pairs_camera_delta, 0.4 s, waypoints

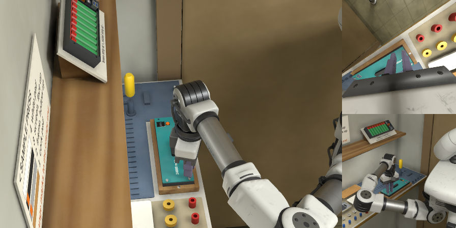R 44 129 1280, 0 73 68, -23 67 -71, 16. Camera 1021, 0 -73 -68

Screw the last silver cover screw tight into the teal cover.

position x=-3 y=-38 z=+32 rotation rx=+0.1 ry=-26.6 rz=-25.1
